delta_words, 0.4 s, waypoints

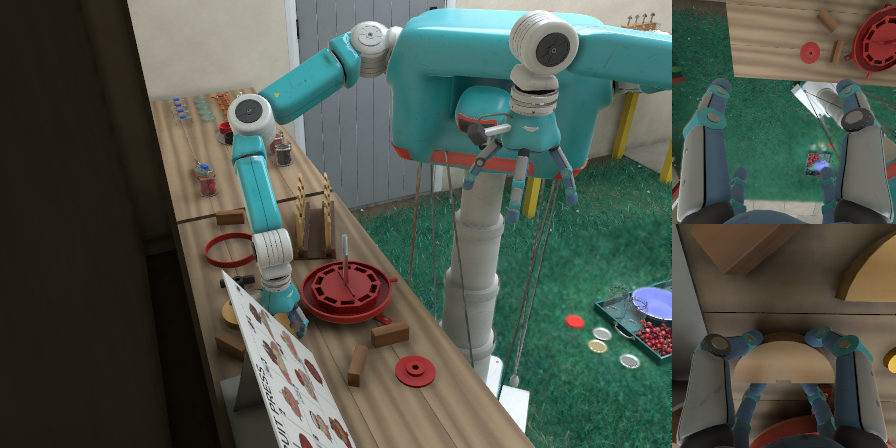R -142 826 891, 1 100 0, 40 0 91, 59, tips 0 -37 123, 37 0 123, 0 35 123, -36 0 123. L 255 403 718, 0 100 0, -93 0 36, 126, tips 0 73 123, 73 0 123, 0 -73 123, -73 0 123. Base. Camera 1664, -2 53 85, 100 3 0

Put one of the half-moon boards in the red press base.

R right 14 up 52 away 14 close 15t500514497i480500494m500483495r518500495 L right 0 B500500500
